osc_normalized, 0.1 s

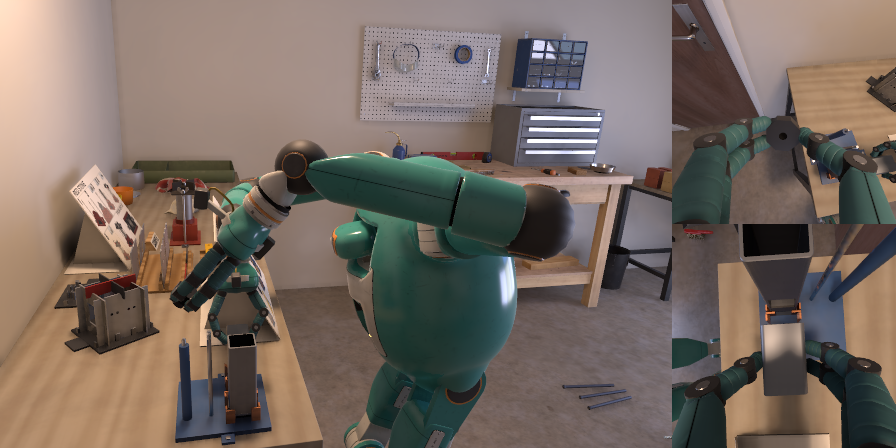R 415 105 920, -1 34 -94, 100 1 0, 38, tips 0 -28 145, 12 28 146, -12 28 146. L 494 392 1151, 64 -12 -76, -18 -98 0, 27, tips 0 22 145, 12 -22 146, -12 -21 146. Base. Camera 463 1099 1463, -23 -93 -29, -97 23 4

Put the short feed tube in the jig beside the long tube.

[-0.003, 0.063, -0.032, 0.000, 0.000, 0.000, 0.63, 0.000, 0.000, 0.000, 0.000, 0.000, 0.000, 0.000, 0.000, 0.000, 0.000, 0.000, 0.000, 0.000, 0.000, 0.000, 0.81, 0.000, 0.000, 0.000, 0.000, 0.000, 0.000, 0.000, 0.000, 0.000, 0.000, 0.000, 0.000]
